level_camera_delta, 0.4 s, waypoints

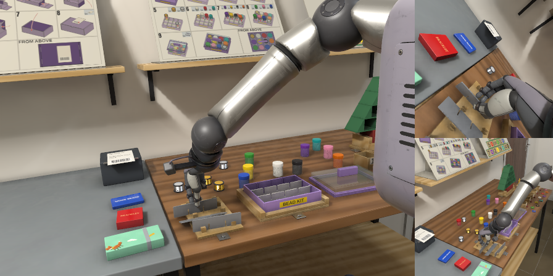R -49 329 679, 0 100 0, -32 0 95, 7, tips 12 29 105, 20 50 106, 5 49 105, -9 34 55. Base. Camera 367, -2 26 97, 100 7 0

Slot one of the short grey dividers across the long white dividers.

R500503500501500499493t500505500i500494500m500497501r500500500
